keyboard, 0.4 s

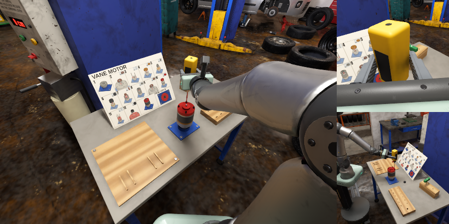R 88 334 567, -13 19 97, 99 1 14, 55. Base. Head 2 45. Camera 645, 0 71 71, 100 0 0

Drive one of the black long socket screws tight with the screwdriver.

> d1 f3 s1 k1 l1 x10
